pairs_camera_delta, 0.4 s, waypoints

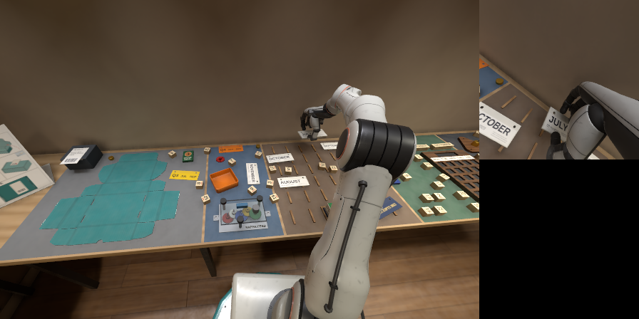R 348 -131 927, 0 72 70, -15 -69 71, 29, tips 23 31 158, 23 101 157, 9 63 91, -14 60 81, -31 59 74. Base. Camera 1433, 0 -72 -70

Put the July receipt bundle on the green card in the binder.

position x=+31 y=+36 z=-72 rotation rx=-0.3 ry=+0.5 rz=+0.8 grip=-15 thumb thumb_x=+0 thumb_y=+8 thumb_z=-2 index index_x=+1 index_y=-7 index_z=-2 middle middle_x=+0 middle_y=+1 middle_z=-1 ring ring_x=+0 ring_y=+0 ring_z=-1 little little_x=+0 little_y=+1 little_z=-1 | base forward=+0 left=+0 turn_left=+0.0
